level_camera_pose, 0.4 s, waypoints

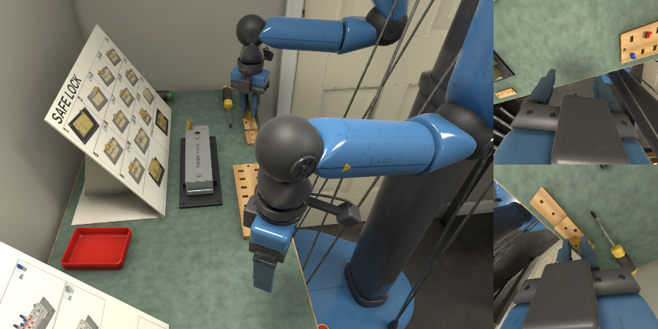R 18 527 821, 0 100 0, -92 0 38, 21. L 50 461 294, 0 100 0, 37 0 93, 75. Base. Camera 575, 1 67 74, 100 -2 0
R505632455500600500408500538021 L513615323500600500537500593075 B500500500

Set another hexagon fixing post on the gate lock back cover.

R505633455500600500408500538000 L513615324500600500538500592075
